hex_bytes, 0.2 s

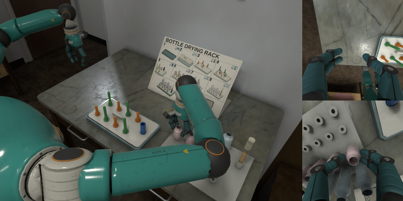R 125 679 595, -1 100 0, -51 0 86, 36, tips 0 -27 146, 12 26 147, -12 25 147. L -350 545 915, -1 100 1, 81 1 -59, 49, tips 0 33 145, 12 -33 146, -12 -33 147. Base. Camera 1508, 1 66 75, 100 -1 0

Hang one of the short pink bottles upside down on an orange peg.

7FD7FE83F800800800CA18008278008007DA8008007D28008008008008008008009B9800800800800800800800800800800800800
